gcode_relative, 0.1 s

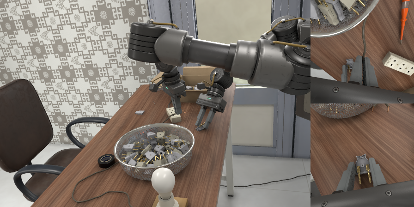R 471 281 767, -19 68 -71, 96 27 0, 30. L 502 365 849, -1 -8 -100, 99 -10 0, 4. Camera -385 848 1335, 84 -37 -40, -46 -88 -14

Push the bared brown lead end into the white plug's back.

T1 G91 G1 X0.0 Y0.0 Z0.0 A0.0 B0.0 C0.0 S1.1
T2 G91 G1 X-10.6 Y-11.9 Z-13.7 A-0.3 B-0.2 C5.3 S0.1
